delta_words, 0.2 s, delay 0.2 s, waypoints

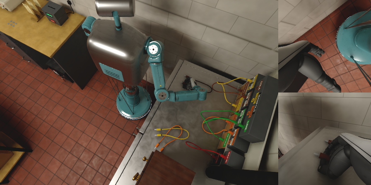R 301 1221 581, -59 77 26, 41 0 91, 3, tips 16 33 108, 18 59 108, 7 44 72. L -332 1625 919, -29 66 -69, -14 -75 -65, 96, tips 15 12 123, 21 -106 124, 4 -106 125. Base. Camera 2282, -4 92 39, 100 5 0

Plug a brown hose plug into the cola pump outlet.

R right 2 down 2 away 5 tipaway 0 open 7t501495493i498507495m500500502 L right 1 away 1m500500500 B500500500
